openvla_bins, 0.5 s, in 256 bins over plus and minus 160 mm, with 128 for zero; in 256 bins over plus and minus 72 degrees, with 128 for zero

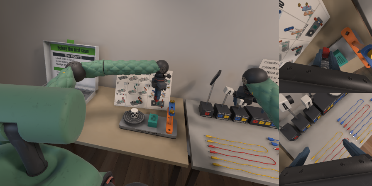R 570 72 789, 36 66 66, 71 26 -65, 110. L 118 25 1014, -7 86 50, 40 48 -78, 21. Base. Camera 679, 6 -86 -50

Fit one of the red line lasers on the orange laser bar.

128 128 128 128 128 128 255 195 150 112 127 141 135 35 128 128 128
